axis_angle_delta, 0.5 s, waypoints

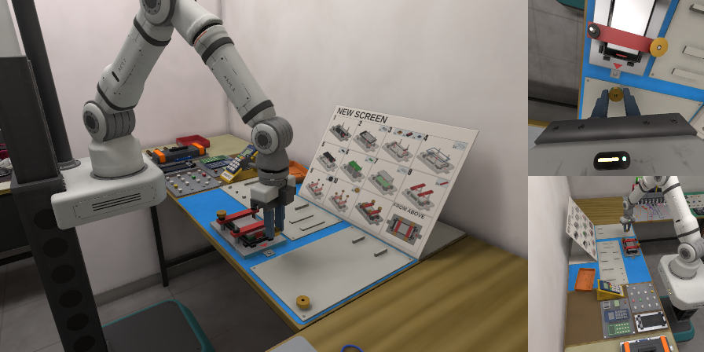R 298 -489 898, 0 -1 -100, 95 32 0, 26. Base. Camera -90 -1068 1305, 49 79 -37, 84 -54 -3

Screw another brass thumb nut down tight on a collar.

position: -4.6 7.3 2.1; rotation: 0.01 0.02 1.00 20.4; gripper: 1.8
base: 0.0 0.0 0.0
